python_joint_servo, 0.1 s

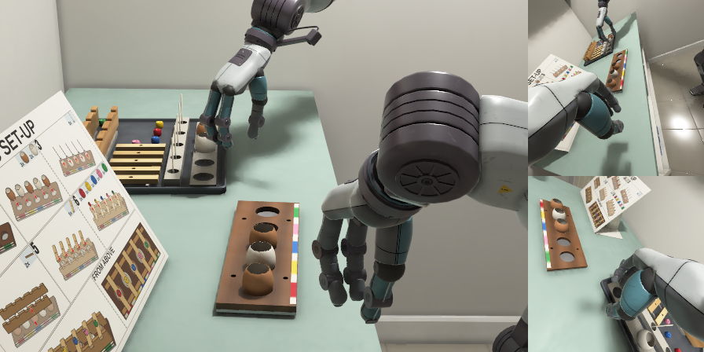R joints 90 71 -102 113 58 -37 30, 615 -312 100, 1 -1 -100, 89 45 0, 52, tips 22 22 153, 34 94 155, 9 94 154. L joints 48 54 -32 92 95 -82 -60, 638 349 142, 0 -1 -100, -15 99 -1, 20, tips 21 -38 153, 30 -78 155, 6 -78 154. Torso joints 553. Base. Camera 923 974 559, -25 -89 -38, -96 26 2
right.servo_j([1.566, 1.234, -1.786, 1.980, 1.017, -0.647, 0.519])
right.gripper.move(0.052)
right.move_thumb(0.022, 0.022, 0.153)
right.move_index(0.034, 0.094, 0.155)
right.move_middle(0.009, 0.094, 0.154)
left.servo_j([0.832, 0.945, -0.563, 1.602, 1.650, -1.430, -1.052])
left.gripper.move(0.020)
left.move_thumb(0.021, -0.038, 0.153)
left.move_index(0.030, -0.078, 0.155)
left.move_middle(0.006, -0.078, 0.154)
torso.move(0.553)
base.move(0.000, 0.000, 0.000)

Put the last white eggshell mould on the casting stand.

right.servo_j([1.649, 1.261, -1.878, 1.855, 1.396, -0.550, 0.042])
left.servo_j([0.829, 0.942, -0.567, 1.596, 1.649, -1.430, -1.055])
torso.move(0.555)
